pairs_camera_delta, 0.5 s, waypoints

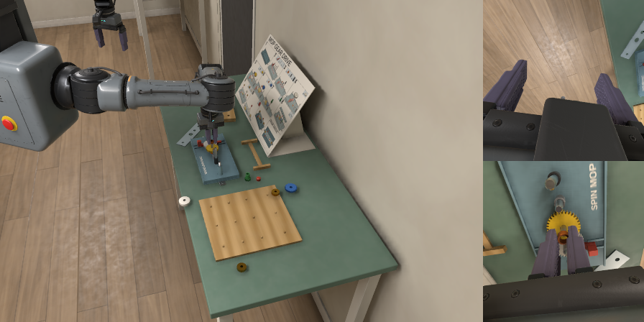R -117 -83 1600, 0 76 65, -96 19 -21, 15. L -506 -456 1599, 0 76 65, 95 20 -23, 94. Base. Camera 1067, 0 -76 -65

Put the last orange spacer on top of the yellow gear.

R: position x=+0 y=+7 z=+6 grip=-14 | L: position x=+0 y=+0 z=+0
